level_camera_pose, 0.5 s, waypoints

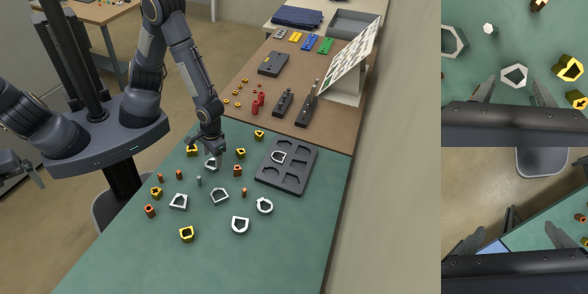R -510 567 379, 0 100 0, 83 0 55, 110. L -35 754 659, 0 100 0, -57 0 82, 68. Base. Camera 807, 0 72 69, 100 1 0
R372642345500600500583500555110 L491689415500600500443500582068 B500500500

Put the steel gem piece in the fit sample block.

L491694414500600500443500582068
